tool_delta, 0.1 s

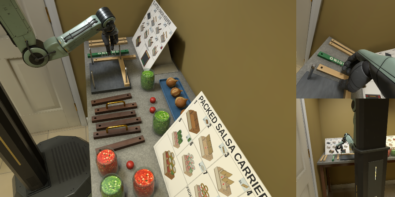R -205 621 1072, 0 100 -1, -2 1 100, 31, tips 19 31 149, 31 81 150, 8 81 150, -13 49 80. Base. Camera 711, 1 68 73, 100 -2 0

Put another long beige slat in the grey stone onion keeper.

R484531519499500481499t500500500m500500500r500500500
